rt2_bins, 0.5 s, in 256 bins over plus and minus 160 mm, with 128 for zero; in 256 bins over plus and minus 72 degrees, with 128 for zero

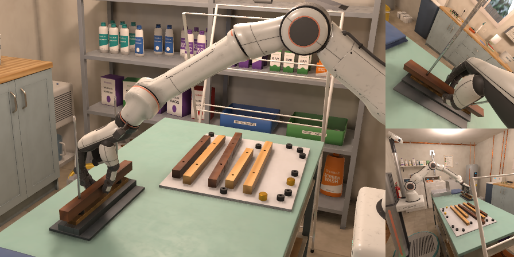R 846 58 77, 2 -2 -100, 100 0 2, 25, tips 22 42 176, 33 88 177, 10 88 178, -14 61 79, -31 60 73. Base. Camera 221 1047 664, 32 -88 -34, -94 -35 2

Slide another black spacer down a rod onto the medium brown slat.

0 113 129 157 128 128 128 179 128 122 128 128 134 128 127 136 128 128 125 136 128 125 134 128 128 128
